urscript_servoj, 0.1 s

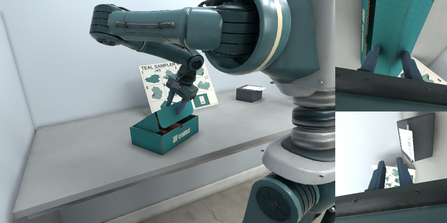R joints 34 87 -81 83 -113 -41 108, 475 -542 139, 97 19 -16, -15 -3 -99, 24. L joints 99 36 -118 126 56 -78 27, 419 150 146, 43 14 -89, 84 29 45, 45. Torso joints 492. Base. Camera -290 591 421, 82 -47 -33, -52 -85 -7
servoj([0.5981, 1.5231, -1.4219, 1.4447, -1.9714, -0.7134, 1.8902]) # right
rq_move(200) # right
servoj([1.7273, 0.6282, -2.0599, 2.2013, 0.9789, -1.3560, 0.4635]) # left
rq_move(151) # left
set_torso([0.492])
set_base([0.000, 0.000, 0.0000])

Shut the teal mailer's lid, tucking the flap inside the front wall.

servoj([1.7134, 0.6197, -2.0725, 2.2145, 0.9293, -1.3683, 0.5005]) # left
rq_move(153) # left
set_base([0.000, 0.000, 0.0003])
